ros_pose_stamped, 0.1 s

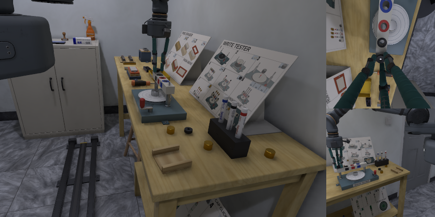R 694 106 134, -1 0 -100, -99 -15 1, 27. Base. Camera -30 -422 348, 76 50 -42, 58 -82 6
pose: {position: {x: 0.6943, y: 0.1063, z: 0.1343}, orientation: {x: 0.760, y: -0.650, z: -0.002, w: 0.002}}
gripper: {position: 0.0272}
base: {forward: 0.0000, left: 0.0000, turn_left: 0.000}

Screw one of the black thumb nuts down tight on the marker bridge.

pose: {position: {x: 0.6934, y: 0.1072, z: 0.1343}, orientation: {x: 0.601, y: -0.799, z: -0.002, w: 0.001}}
gripper: {position: 0.0000}
base: {forward: 0.0000, left: 0.0001, turn_left: 0.000}
